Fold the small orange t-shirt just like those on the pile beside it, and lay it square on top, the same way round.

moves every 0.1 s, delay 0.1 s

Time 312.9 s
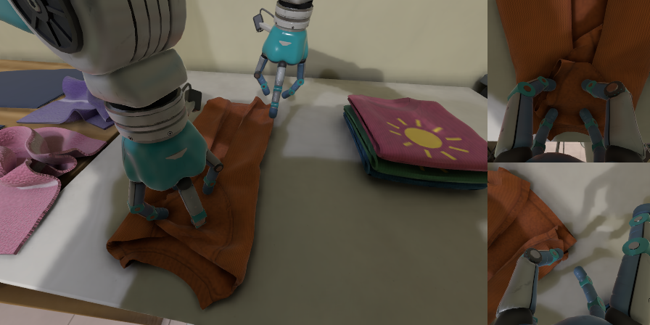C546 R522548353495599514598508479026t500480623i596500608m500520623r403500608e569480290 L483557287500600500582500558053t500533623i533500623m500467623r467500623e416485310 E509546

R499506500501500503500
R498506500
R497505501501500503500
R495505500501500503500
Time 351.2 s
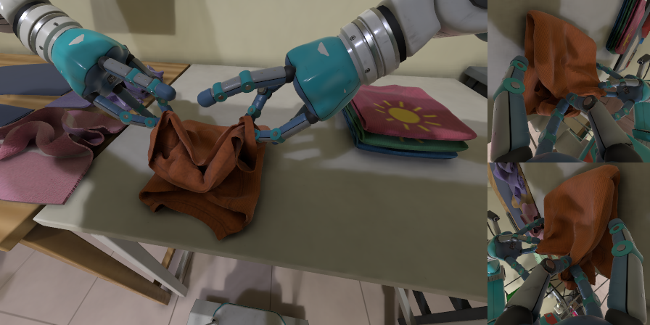C546 R505537304424564510518536408000t500497623i575500622m500510623r425500622e610507266 L474537312575564485549462579000t500504624i576500622m500491624r417500619e373487284 E509546

R500498499501499500500 L502499499501501500500
R501498499502498500500 L504499498503502500500
R502499498503497500500 L506499496504503499500
R502499498503497499500 L507499496504503499500
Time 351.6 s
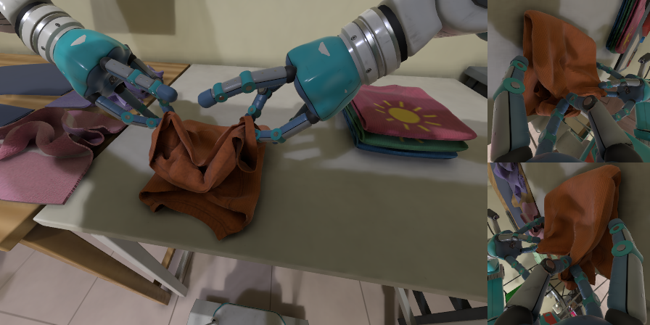C546 R506536304424564510519537409000t500497623i575500622m500510623r425500622e611507266 L475537311575565485550460577000t500504624i576500622m500491624r417500619e373488284 E509546

R501499498503497499500 L506499496504504499500
R501499498504497500500 L506500496504504499500
R501499498504497500500 L506500496504504499500
R501499498504497499500 L506500496505504499500
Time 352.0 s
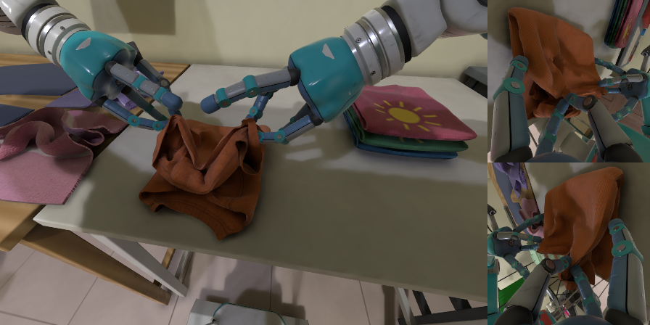C546 R506537304424564510524542412000t500497623i575500622m500510623r425500622e611506266 L478538310575564485553455572000t500504624i576500622m500491624r417500619e375489285 E509546

R500499498505496499500 L504501496505505499500
R500499498505496500500 L503501496505505499500
R500499497504496500500 L502501496505504500500
R500499497504496500500 L500502496505503500500
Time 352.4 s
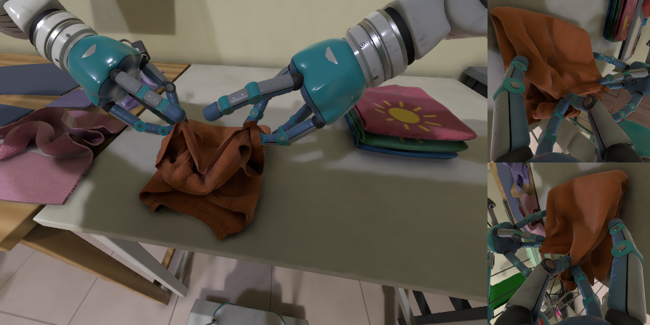C546 R506537303424564510529547417000t500497623i575500622m500510623r425500622e612506266 L480538308575564484557449564000t500504624i576500622m500491624r417500619e376490285 E509546

R498500497504497500500 L499503497504503499500
R497500497503497499500 L498505497502502499500
R496501497503497499500 L499506497502502500500
R496501498504497500500 L499507497503502500500
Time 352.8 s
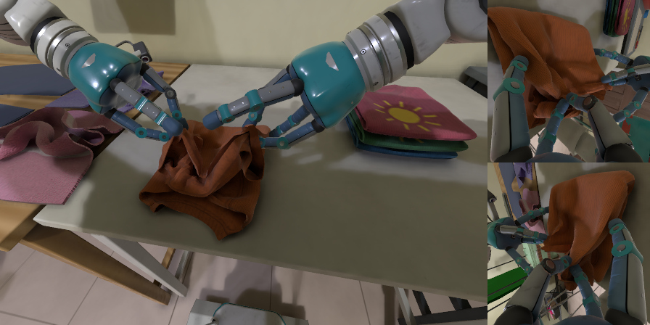C546 R506537302424564510534552421000t500497623i575500622m500510623r425500622e612506266 L480540307575564485559445559000t500504624i576500622m500491624r417500619e375492285 E509546

R495501497504497500500 L498506497503502499500
R495501497504497500500 L497506496503502499500
R495502497503497500500 L497505496503503500500
R496503497503498499500 L498504497502503500500
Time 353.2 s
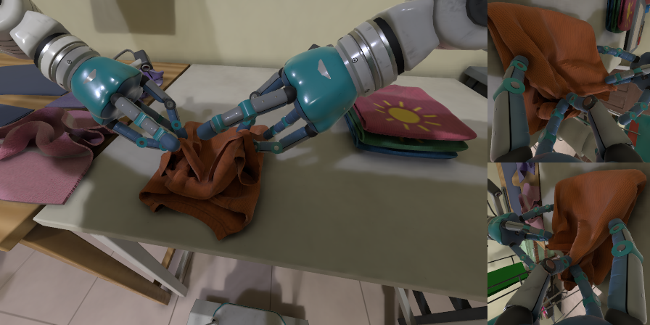C546 R504538301424564510538556426000t500497623i575500622m500510623r425500622e610507266 L479544306575564485560442555000t500504624i576500622m500491624r417500619e375493283 E509546

R496503497503498499500 L497502497502502499500
R495503497503497500500 L495502497503502499500
R495503498503497500500 L494502497503503499500
R496504498503498500500 L495502498503503500500
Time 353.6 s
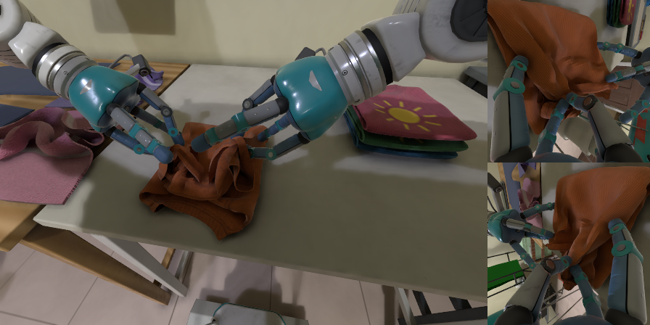C546 R502540300424564510541559430000t500497623i575500622m500510623r425500622e609508267 L477545305575564485562439550000t500504624i576500622m500491624r417500619e374494282 E509546

R496505498503498499500 L494501498503502500500
R496505497503498499500 L494501497503502499500
R495504497503498500500 L494500497502502499500
R496504498502498500500 L494500498502502500500
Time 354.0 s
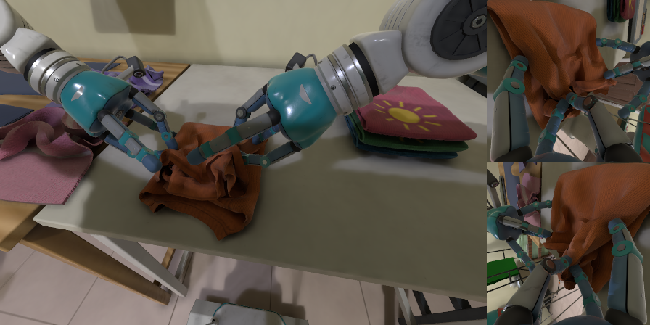C546 R500543300424565510544561434000t500497623i575500622m500510623r425500622e607509267 L475547304575564485563437545000t500504624i576500622m500491624r417500619e372494280 E509546

R497504498502498500500 L494500498502502500500
R497503498 L495500498502502500500
R498501498501499500500
hold
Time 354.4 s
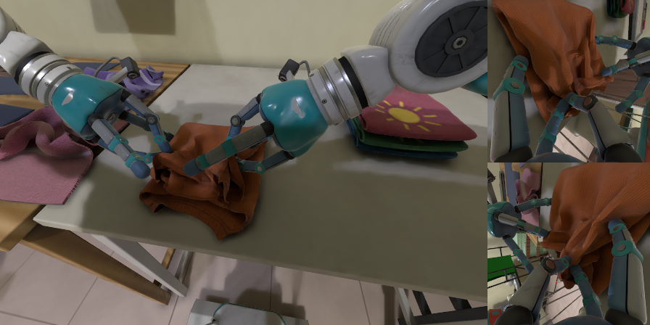C546 R498545299424564510545563437000t500497623i575500622m500510623r425500622e606510267 L472547303575565485564435541000t500504624i576500622m500491624r417500619e371493278 E509546

R500499500
hold
hold
hold
hold
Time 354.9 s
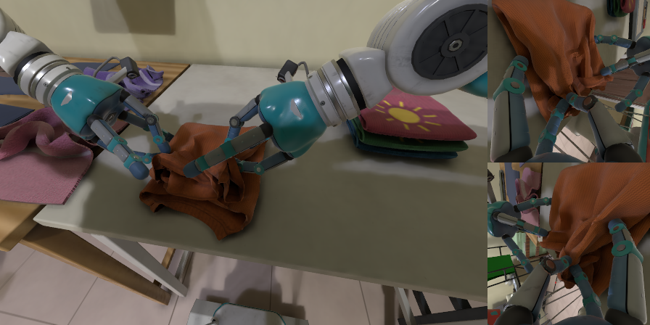C546 R498545299424564510546563438000t500497623i575500622m500510623r425500622e606510267 L472547303575565485565435541000t500504624i576500622m500491624r417500619e371493278 E509546

hold
hold
hold
hold
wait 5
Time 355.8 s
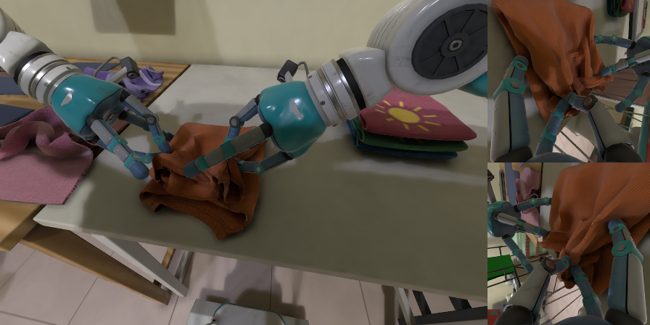C546 R498545299424564510546563438000t500497623i575500622m500510623r425500622e606510267 L472547303575565485564435541000t500504624i576500622m500491624r417500619e371493278 E509546

hold
hold
hold
hold
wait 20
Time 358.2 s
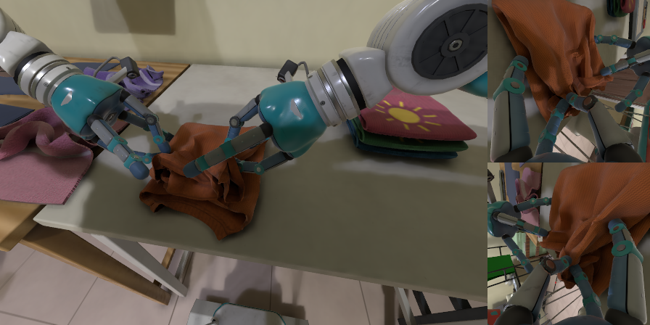C546 R498545299424564510546563438000t500497623i575500622m500510623r425500622e606510267 L472547303575565485565435541000t500504624i576500622m500491624r417500619e371493278 E509546

hold
R501499498501500500500 L499499499501501499500
R503500498502499500500 L498499499502501499500
R504500497502498500500 L497499499502502500500
R505500497502498499500 L497499498503502500500
R505501497503498499500 L497499498503502499500
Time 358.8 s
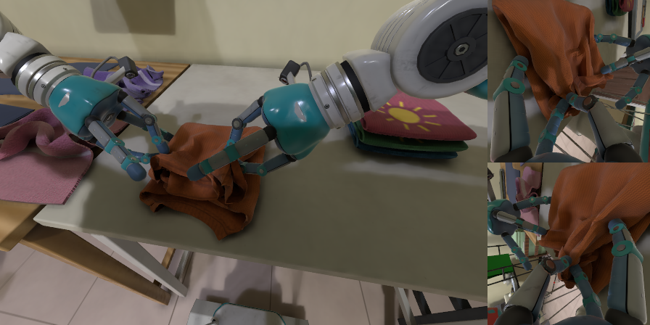C546 R499545298424564510547565440000t500497623i575500622m500510623r425500622e607510266 L471547303575564484565434538000t500504624i576500622m500491624r417500619e370493278 E509546

R505501496503498500500 L496499498503503499500
R506501496503497500500 L496500498504503499500
R506501497503497500500 L497500498504503499500
R506500496503497500500 L497500497504504499500
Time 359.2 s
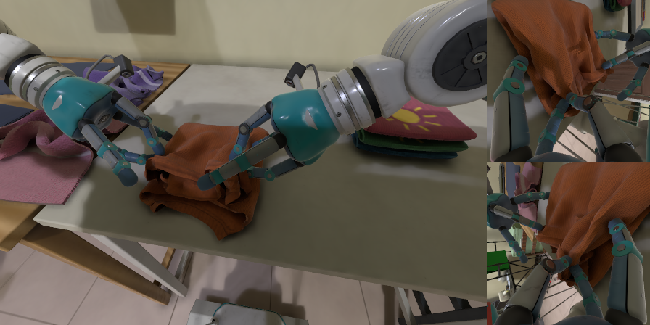C546 R502546297424564510549567444000t500497623i575500622m500510623r425500622e609510265 L470548303575564485565431532000t500504624i576500622m500491624r417500619e369493276 E509546

R506501495504497499500 L496500497504504499500
R506501495504497499500 L496500497504503499500
R505501496504497499500 L497500497504503499500
R505501495505496499500 L497500497505504499500
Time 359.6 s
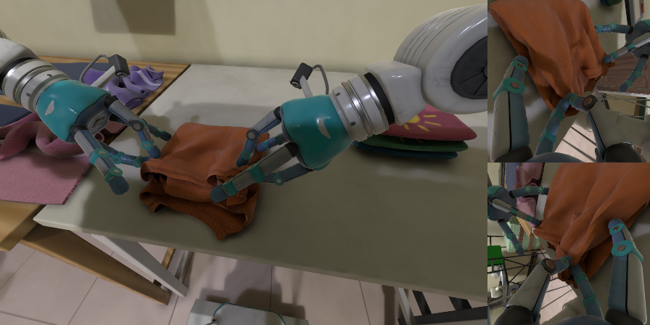C546 R504547296424565510552569450000t500497623i575500622m500510623r425500622e612509263 L468548302575564485566429525000t500504624i576500622m500491624r417500619e368493275 E509546

R505501495506495499500 L497500498506505500500
R505501495506495499500 L497501498506505500500
R505501496506495498500 L498501497505505500500
R504501495506495498500 L498501497505505500500
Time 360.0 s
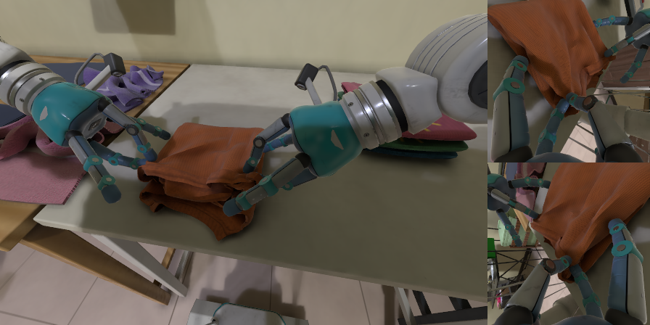C546 R507548294425565510557572460000t500497623i575500622m500510623r425500622e614508262 L467549301575565485566426514000t500504624i576500622m500491624r417500619e367493274 E509546

R503501495505495499500 L498500497505505500500
R503501495505495499500 L498500498505504500500
R503500496505495498500 L498501498505504500500
R503500497505496498500 L498501498505503500500
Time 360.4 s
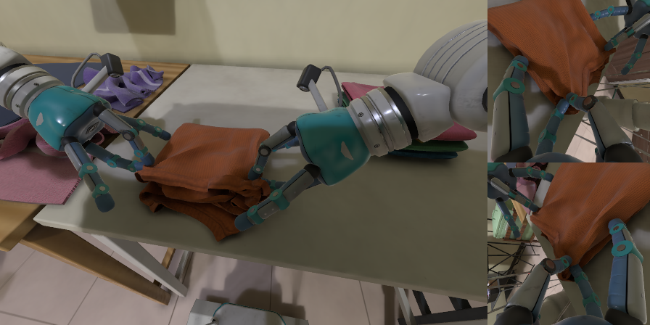C546 R508549292425566510561573470000t500497623i575500622m500510623r425500622e616507262 L466550300574566485567426504000t500504624i576500622m500491624r417500619e367493273 E509546

R502500497504496499500 L498500498504503500500
R502500496504496499500 L499500498503503500500
R502500497503497499500 L499500498503503500500
R501500498
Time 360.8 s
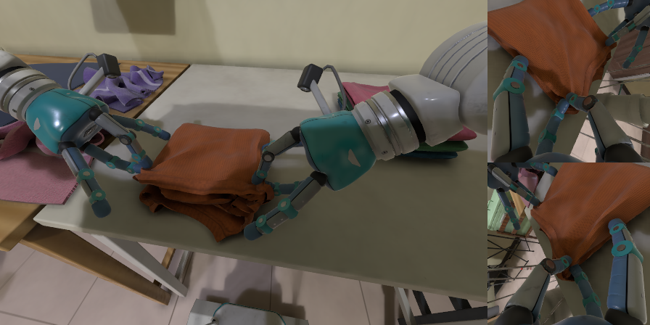C546 R509550291426567510564574479000t500497623i575500622m500510623r425500622e617506262 L466550300573567485567426496000t500504624i576500622m500491624r417500619e367493272 E509546

R500499499501500500500
hold
hold
hold
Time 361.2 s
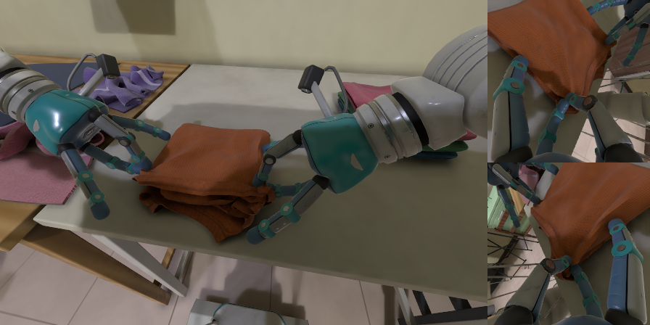C546 R510550290427567510565574481000t500497623i575500622m500510623r425500622e617506261 L465551299573567485567426494000t500504624i576500622m500491624r417500619e367493272 E509546

hold
hold
hold
hold
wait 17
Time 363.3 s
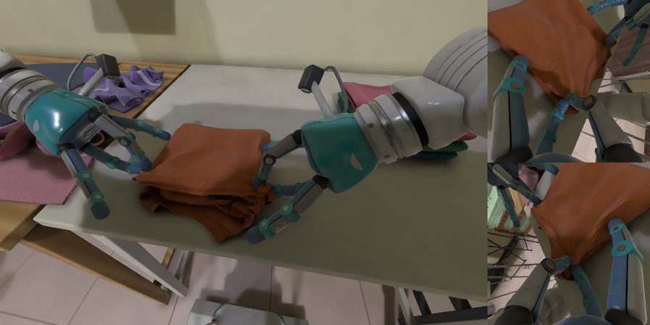C546 R510550290427567510565574481000t500497623i575500622m500510623r425500622e617506262 L465551299573567485567426494000t500504624i576500622m500491624r417500619e367493272 E509546

hold
hold
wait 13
R499499500500499500500 L500499500
R499499501501499499500 L501500501501500501500
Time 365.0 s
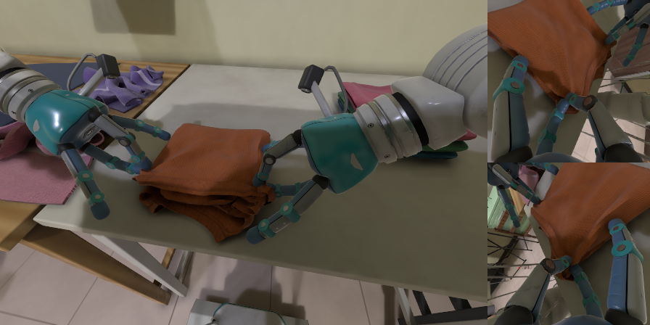C546 R510550290427567510565574481000t500497623i575500622m500510623r425500622e617506261 L465551299573567485567426494000t500504624i576500622m500491624r417500619e367493272 E509546

R499500501501499499500 L502500502501501501500
R498500502501498499500 L502500502501501501500
R498500502502498498500 L502501503501501501500e503498506
R498500502502498498500 L502501503501501502500e503499506
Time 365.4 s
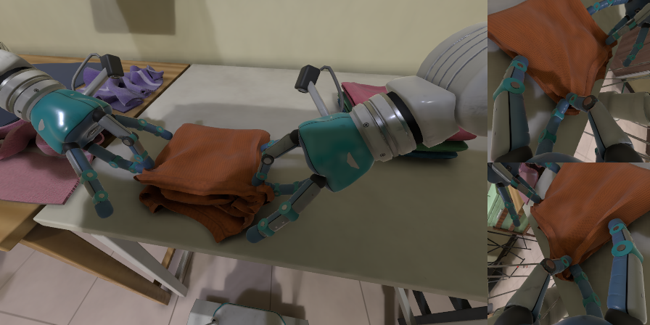C546 R509551291427568509566573483000t500497623i575500622m500510623r425500622e616505263 L466551300572568486568427492000t500504624i576500622m500491624r417500619e367494273 E509546

R498500502501499498500 L502501503501501502500e503501505
R498500502501499498500e497496506 L502500502501501501500
R498500502 L502500502501500501500
R499500502501499499500 L502500501501500501500
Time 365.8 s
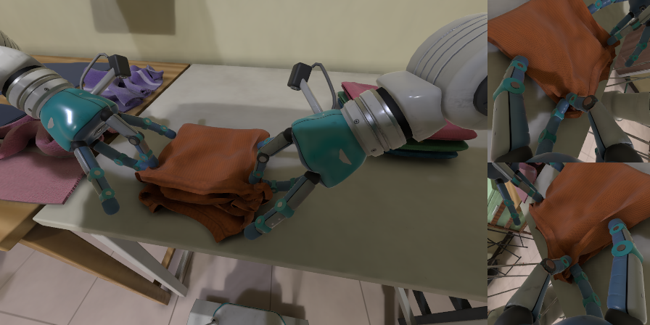C546 R508551292429570509569571486000t500497623i575500622m500510623r425500622e614504265 L467552302570570485569428490000t500504623i576500622m500491624r417500619e369493276 E509546

hold
L500499500
hold
hold
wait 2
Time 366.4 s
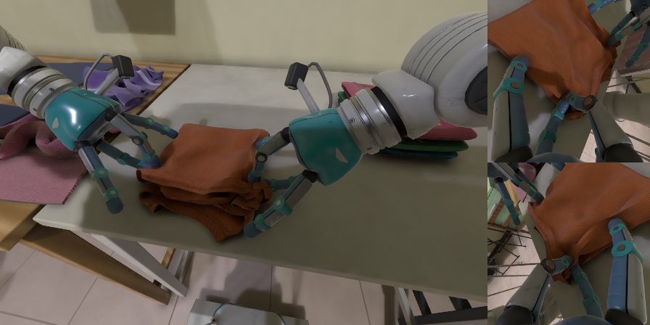C546 R508551293430571509569571487000t500497623i575500622m500510623r425500622e614503266 L467552302570570486570429490000t500504623i576500622m500491624r417500619e369494276 E509546

R500498499t500519486i503500498m500473481r497500499 Lt500481486i502500499m500530477r497500498
Rt500504494i511500494m500488491r490500495 Lt500496494i510500495m500514489r493500495
R500498500t500488499i512500493m500505499r483500489 L499498499t500511499i515500491m500495497r489500491
R500498500t500484500i516500490m500511501r485500490 Lt500515500i518500488m500489499
R500497499t500484501i513500491m500514502r489500492 L500497499t500517502i512500491m500486501r492500494
R501497499t500491501i510500493m500509502 L500497499t500509501i507500494m500490502
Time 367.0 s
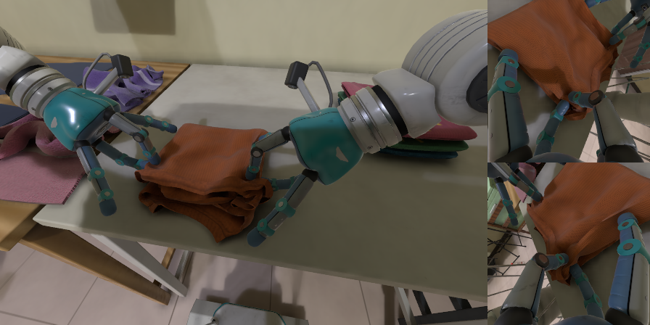C546 R508551293430571509569571487011t500487622i587500616m500512621r411500614e614503266 L467552302570570486570429490009t500512622i589500614m500489621r411500614e369493276 E509546

R501497500t500498500r496500497 L499497500501501501500t500502500m500496501r495500496
R502497499500499499500m500500501r497500498 L497497500t500499500
R506497499500499498500m500499500 L494497501500500501500r497500497
R511497499500500498500m500499500 L490497501500500502500
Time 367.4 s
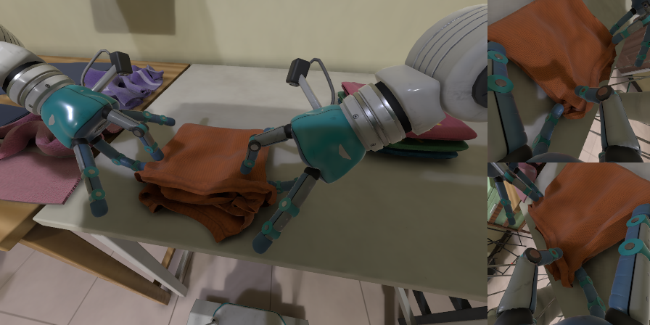C546 R509550293430571509570570487028t500479623i596500609m500521623r404500609e614503266 L467551302569571486570430489027t500520623i595500609m500480623r406500610e369492276 E509546

R514496499500500498500 L486497502501500503500r498500498
R516496499500500497500 L485496503501500503500r498500498
R514496499499502496500 L487495503499498503500
R511495500497503496500 L489494503498496505500
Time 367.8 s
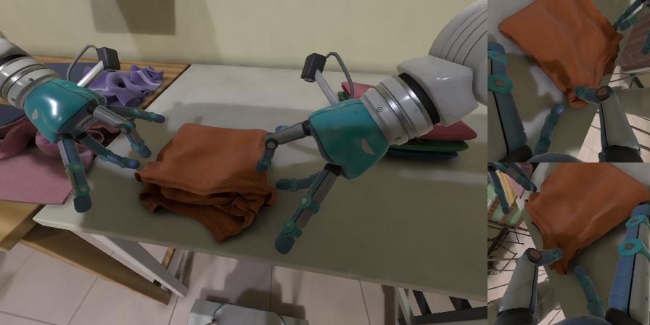C546 R515549293433573509572568487027t500480623i596500609m500520623r404500608e618499265 L461550304566574487573432488027t500520623i596500608m500480623r406500611e367489275 E509546

R509493502495505495500 L492492504498495507500
R508491504494507494500 L494491505497494508500r498500498
R506489504494507493500 L496490506496493508500
R505489504495506493500 L497489506496493507500
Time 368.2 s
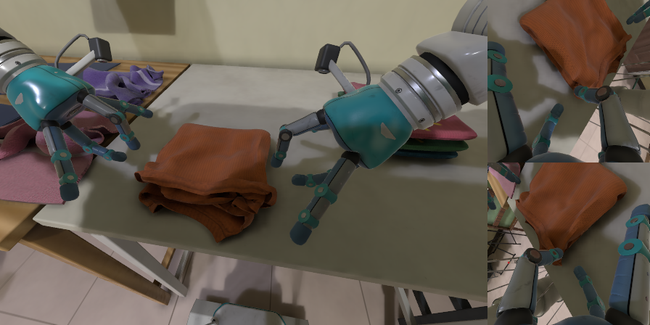C546 R519547293439579508576561477027t500480623i596500609m500520623r404500608e619496265 L457548306560579489580439496027t500520623i596500608m500480623r407500611e366484275 E509546

R504488505495506494500 L497488507497493507500r498500498
R504488505495506495500 L498488507497494506500
R503489505496505496500 L499489506498495505500
R502491504497504496500 L500490505498496505500r496500496
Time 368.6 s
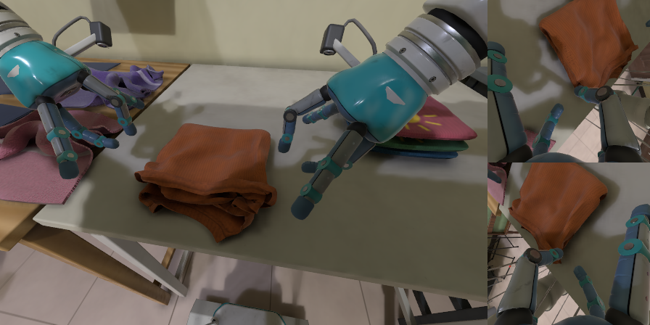C546 R521542296447585507578552465027t500480623i596500609m500520623r404500608e618491269 L456543309552585490585448508027t500520623i596500608m500480623r408500612e367481278 E509546

R501494502 L500493503
R500497501499501499500
hold
hold
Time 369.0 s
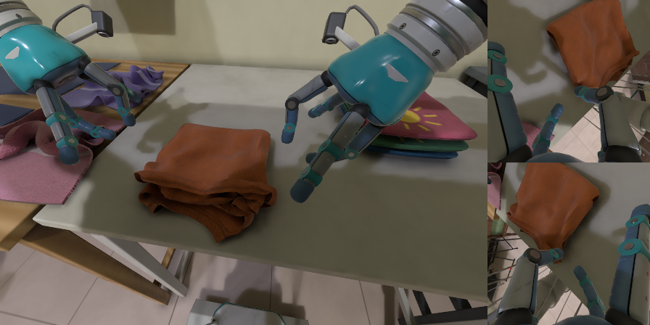C546 R522540297451587506579548461027t500480623i596500609m500520623r404500608e617489271 L456541310549587490587452512027t500520623i596500608m500480623r408500612e368480280 E509546

hold
hold
hold
L501499499
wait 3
R499498498500502500500t500505500m500494500 L501498503498497502500t500495500m500505500
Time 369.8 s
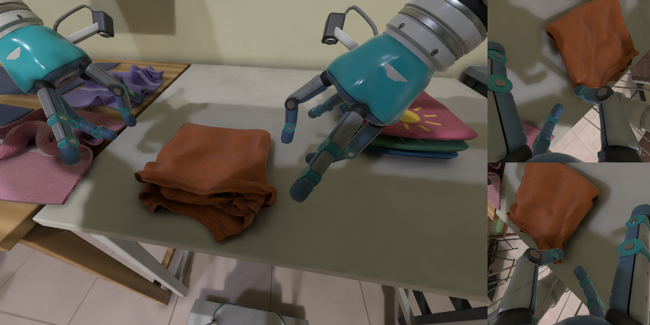C546 R522540297451587506579548460027t500480623i596500609m500520623r404500608e617489271 L456541310549587490587452511027t500520623i596500608m500480623r408500612e368480280 E509546

R499497497499505499500 L502497507497495503500
R499496497499506498500t500505500m500494499 L503497509497494504500t500495500m500506500
R498496497499506498500t500505500m500494499 L503496509497493504500t500495500m500506500
R497496497499506498500t500505500m500494500 L503496509496493505500t500495500m500506500
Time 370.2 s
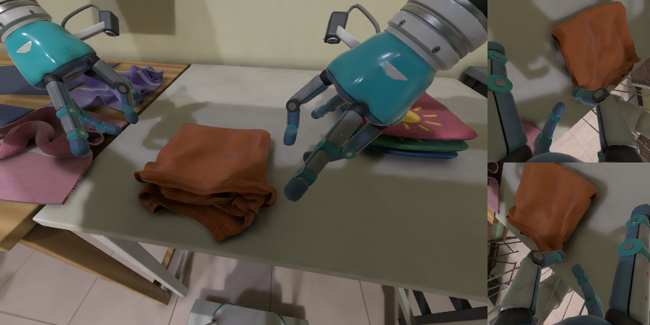C546 R522539296452588508577546455017t500485623i596500609m500515623r404500608e616488271 L457541313546588490588456519018t500515623i596500608m500484623r408500612e370480283 E509546

R497496497499507498500t500505500e496497504 L504497509495493505500t500495500m500506500
R497497497498508498500t500505500m500495500e496498504 L505497510495492505500t500495500m500506500
R496497497498508498500t500505500m500494500 L506497510496492505500t500495500m500506500
R495497497498508498500t500505500m500494500 L507497510495492506500t500495500m500506499
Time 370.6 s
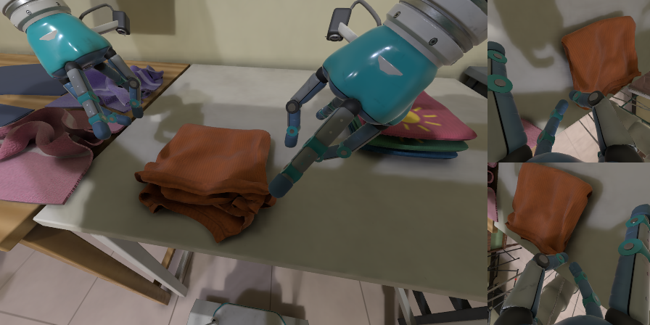C546 R521539295456589511573543446005t500490623i596500609m500509624r404500608e615488273 L459540317541591488588464531005t500509623i596500608m500490624r408500612e375481288 E509546

R495497497498508498500t500505500 L507497509495491506500t500496500m500504499
R494497498498509497500t500503498m500495497 L508497509495490506500t500496498m500507496r497500497
R493497498498509497500t500507496i499500501m500489493r502500502 L508497509495490506500t500492495i498500502m500513492r499500499
R493498498498510497500t500504498i497500503m500492496r504500503 L508497509494490507500i495500504m500513493r503500502
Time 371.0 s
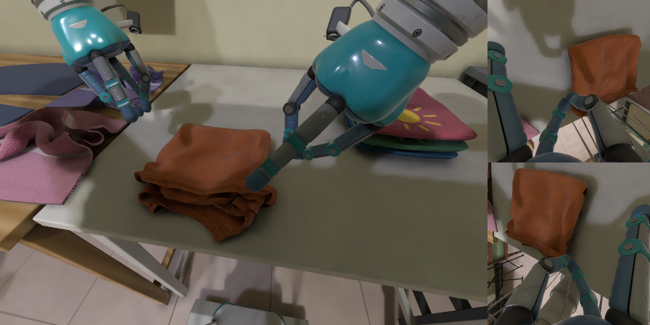C546 R518538294461591514567538436000t500495624i596500609m500505624r404500608e611489275 L462539322534593486585475546000t500505624i596500608m500494624r408500612e381481294 E509546

R493498498498510497500i496500503r504500504 L509498508494490507500t500497498i495500504m500506497r503500502
R492498499498510497500t500504498r503500503 L510498506494490507500i495500504r501500501
R492498500498510497500i498500502r504500503 L510498505494489507500r498500498
R491499500498512497500i496500503r503500502 L511498504494488509500t500497498i497500502m500505497r496500497
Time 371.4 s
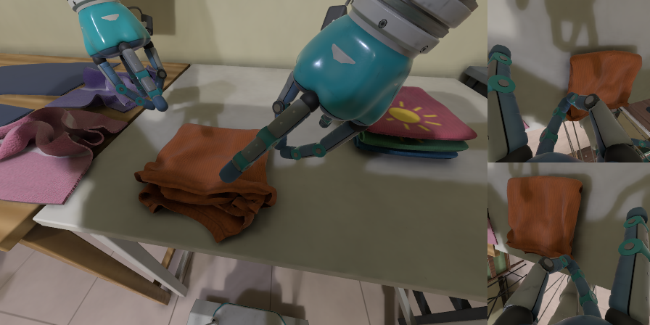C546 R515538294467593516558533425000t500495623i592500612m500504624r407500612e605489278 L466539325527595482579489560000t500505623i591500612m500496623r414500617e388481299 E509546

R490499501498513497500r501500501 L512499504495488510500i497500502
R487499501498514496500t500503498i498500501m500494497 L515499503495488511500i497500502
R485500502498515496500i498500501e474499510 L517500502494488512500t500497498
R484501502497515497500i498500501 L518501502494488512500
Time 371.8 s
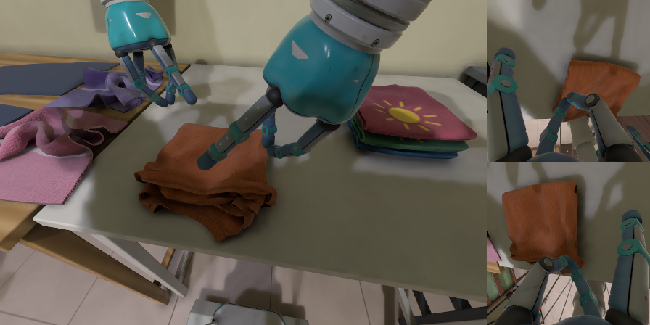C546 R511538295475595519543528414000t500495623i588500615m500504624r411500615e596490282 L471539327516596478567506574000t500506623i588500615m500496623r412500615e399481305 E509546

R483501503497515497500 L520501502495488512500i499500501
R482502503497516496500 L520501501495488512500
R482503503498516496500 L520502500495488512500t500497498
R482503503498515496500 L519503500494487512500
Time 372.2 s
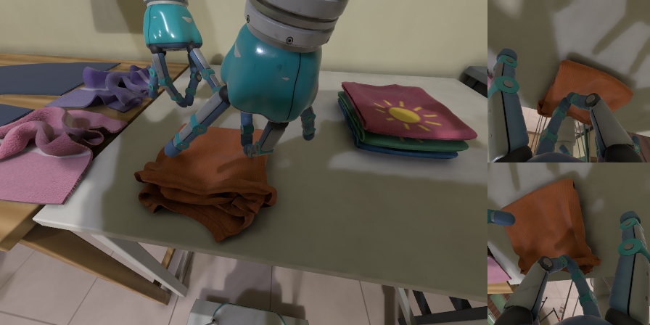C546 R504539297485597519523522405000t500494623i587500616m500504624r410500614e584491286 L479540328503596471550524583000t500506623i587500616m500496623r412500615e413481310 E509546

R483503503498515497500t500503498m500495497 L518503499494487512500m500504497
R485503502498514497500 L515503499495489511500t500498499m500504498
R487503502498512497500 L513503498497491508500
R488504503498509498500 L511504496498493504500m500504498
